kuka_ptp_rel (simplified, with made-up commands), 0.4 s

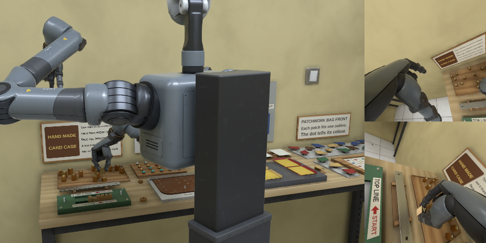R joints 84 43 -103 108 40 -47 81, 551 39 84, -2 -3 -100, 88 47 -3, 4, tips 16 32 124, 25 61 125, 6 45 64, -13 42 57. L joints 62 69 -28 119 69 -97 54, 570 207 415, 0 0 -100, -100 0 0, 71, tips 17 13 122, 29 -105 124, 6 -44 75, -13 -40 67. Torso joints 716. Base. Camera -787 705 578, 77 -61 -21, -62 -78 0

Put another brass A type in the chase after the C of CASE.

R: PTP_REL {A1 10.28, A2 -4.91, A3 -7.67, A4 -2.26, A5 19.79, A6 20.20, A7 -34.25}
R: GRIP(0.0)
L: PTP_REL {A1 -0.08, A2 0.03, A3 0.02, A4 0.04, A5 -0.01, A6 0.05, A7 0.00}
L: GRIP(70.6)
